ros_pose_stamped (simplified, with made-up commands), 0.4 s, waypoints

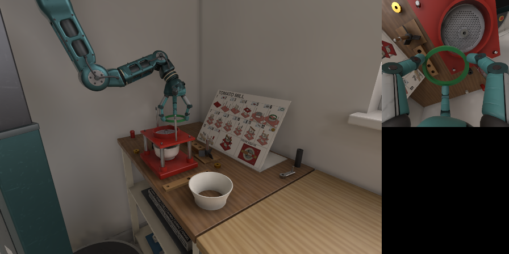R 401 -229 188, -1 1 -100, -6 100 1, 93, tips 0 -54 153, 49 28 152, -47 27 152. Base. Camera -310 -681 420, 84 44 -32, 46 -89 -1
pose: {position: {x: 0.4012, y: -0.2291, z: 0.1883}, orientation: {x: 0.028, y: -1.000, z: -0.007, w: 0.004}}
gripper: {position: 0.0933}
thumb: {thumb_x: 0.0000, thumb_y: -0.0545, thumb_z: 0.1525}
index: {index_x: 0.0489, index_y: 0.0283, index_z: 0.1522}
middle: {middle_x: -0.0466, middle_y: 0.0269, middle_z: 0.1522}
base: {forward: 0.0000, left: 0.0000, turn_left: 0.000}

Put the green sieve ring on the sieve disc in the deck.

pose: {position: {x: 0.3321, y: -0.2339, z: 0.1778}, orientation: {x: 0.081, y: -0.997, z: -0.002, w: 0.003}}
gripper: {position: 0.0784}
thumb: {thumb_x: 0.0000, thumb_y: -0.0437, thumb_z: 0.1518}
index: {index_x: 0.0270, index_y: 0.0168, index_z: 0.1493}
middle: {middle_x: -0.0256, middle_y: 0.0159, middle_z: 0.1492}
base: {forward: -0.0001, left: 0.0000, turn_left: 0.000}
